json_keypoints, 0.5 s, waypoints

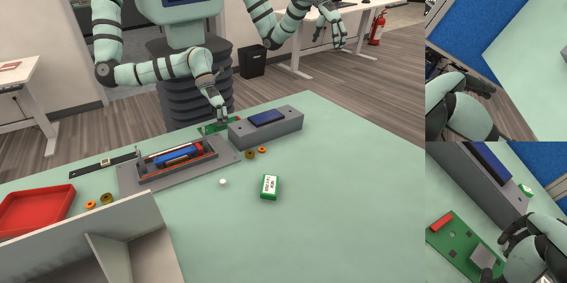R 388 -47 873, 0 1 -100, 100 1 0, 24, tips 13 14 91, 14 64 91, 5 36 62. L 413 329 1054, 0 0 -100, -100 0 0, 81, tips 13 10 103, 18 -89 104, 3 -90 105. Base. Camera 1010 -301 1293, -75 27 -60, 40 91 -9
{"right": {"points": [387.6, -47.7, 993.1, 365.8, -47.1, 873.1, 409.7, -46.8, 873.1], "thumb": [13.4, 13.9, 90.6], "index": [13.7, 64.5, 91.4], "middle": [5.2, 36.4, 61.8]}, "left": {"points": [413.8, 329.2, 1173.8, 363.1, 329.1, 1054.0, 463.7, 329.1, 1053.7], "thumb": [12.7, 10.3, 103.3], "index": [17.8, -89.0, 104.3], "middle": [3.4, -89.5, 105.2]}, "base": [0.0, 0.0, 0.000]}

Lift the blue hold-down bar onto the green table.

{"right": {"points": [387.5, -47.3, 1001.1, 364.8, -47.1, 881.0, 410.8, -46.8, 881.1], "thumb": [13.4, 11.9, 94.1], "index": [13.2, 68.0, 96.3], "middle": [5.2, 37.1, 67.8]}, "left": {"points": [414.6, 328.7, 1173.9, 363.9, 328.9, 1054.1, 464.5, 328.9, 1053.8]}, "base": [-0.2, 0.6, 0.000]}
